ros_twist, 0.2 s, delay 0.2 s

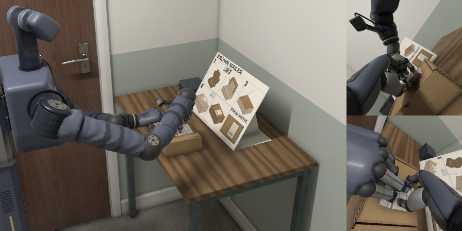R 608 12 84, 0 0 -100, 28 96 0, 20, tips 15 29 124, 24 64 125, 6 64 125, -10 40 66, -21 39 60. L 551 9 102, 75 15 -65, -66 27 -70, 18, tips 14 -30 124, 23 -63 125, 7 -63 125, -10 -40 66, -21 -39 60. Base. Camera -77 -1608 1140, 33 81 -49, 93 -38 0

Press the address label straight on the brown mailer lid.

right_twist: {linear: {x: 0.000, y: 0.000, z: 0.000}, angular: {x: 0.00, y: 0.00, z: 0.00}}
right_gripper: {position: 0.020}
right_thumb: {thumb_x: 0.003, thumb_y: 0.005, thumb_z: 0.000}
right_index: {index_x: -0.001, index_y: 0.005, index_z: -0.001}
right_middle: {middle_x: 0.000, middle_y: 0.000, middle_z: 0.000}
right_ring: {ring_x: 0.000, ring_y: 0.000, ring_z: 0.000}
right_little: {little_x: 0.000, little_y: 0.000, little_z: 0.000}
left_twist: {linear: {x: -0.035, y: 0.007, z: 0.006}, angular: {x: 0.00, y: 0.00, z: 0.00}}
left_gripper: {position: 0.018}
left_thumb: {thumb_x: 0.000, thumb_y: 0.000, thumb_z: 0.000}
left_index: {index_x: 0.000, index_y: 0.000, index_z: 0.000}
left_middle: {middle_x: 0.000, middle_y: 0.000, middle_z: 0.000}
left_ring: {ring_x: 0.000, ring_y: 0.000, ring_z: 0.000}
left_little: {little_x: 0.000, little_y: 0.000, little_z: 0.000}
cmd_vel: {linear: {x: 0.000, y: 0.000}, angular: {z: 0.00}}
